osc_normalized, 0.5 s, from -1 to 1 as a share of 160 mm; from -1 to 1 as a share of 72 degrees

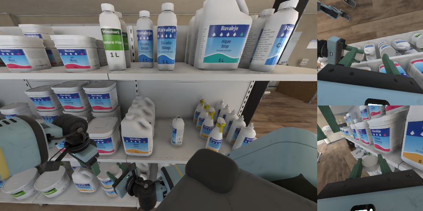R 480 -122 116, 96 23 -15, 23 -97 -1, 44. L 490 -44 208, 0 1 -100, 94 35 0, 75. Camera 107 -63 627, 64 -61 -46, -69 -73 0

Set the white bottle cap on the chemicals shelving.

[-0.207, -0.692, -0.135, 0.000, -0.001, -0.231, 0.31, -0.034, 0.108, 0.068, 0.000, 0.000, 0.000, -0.37]
